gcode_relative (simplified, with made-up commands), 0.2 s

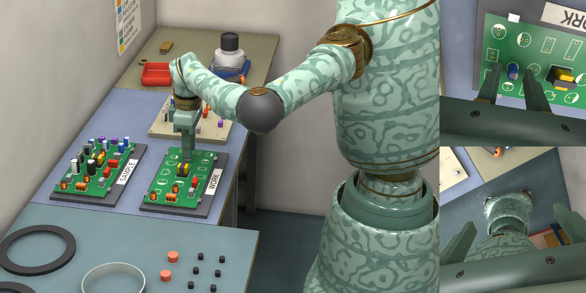R 402 -129 301, 0 0 -100, 0 -100 0, 110. L 446 381 32, 0 0 -100, -20 98 0, 31. Base. Camera -228 1787 953, 33 -80 -51, -92 -39 1

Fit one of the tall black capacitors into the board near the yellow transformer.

T2 G91 G1 X6.5 Y-11.2 Z24.8
